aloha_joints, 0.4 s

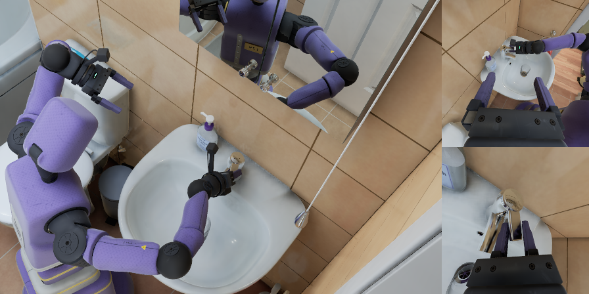R joints -57 134 58 103 -133 34 25, 533 -127 233, 80 24 -54, 58 -54 61, 23. L joints 116 51 -33 122 -77 89 36, 300 85 482, 62 -63 -46, -73 -69 -3, 68. Torso joints 237. Camera 42 -630 1494, 34 40 -85, 86 -50 11
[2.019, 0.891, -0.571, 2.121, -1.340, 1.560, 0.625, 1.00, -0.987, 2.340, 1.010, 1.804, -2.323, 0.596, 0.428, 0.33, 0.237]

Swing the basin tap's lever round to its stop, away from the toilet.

[2.024, 0.890, -0.570, 2.120, -1.337, 1.562, 0.628, 1.00, -0.843, 2.404, 0.734, 1.644, -1.696, 0.193, -0.219, 0.00, 0.237]
